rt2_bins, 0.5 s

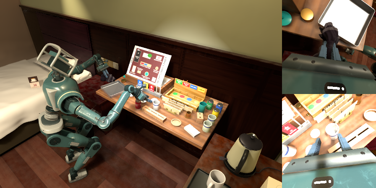R 594 -432 388, 75 -14 -64, -18 -98 1, 56. L 482 138 359, 22 -53 -82, -92 -39 1, 14. Base. Camera -72 -1371 1239, 44 69 -57, 85 -53 0

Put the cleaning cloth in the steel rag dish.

0 128 128 128 128 128 128 126 132 38 128 128 128 81 238 128 128 128
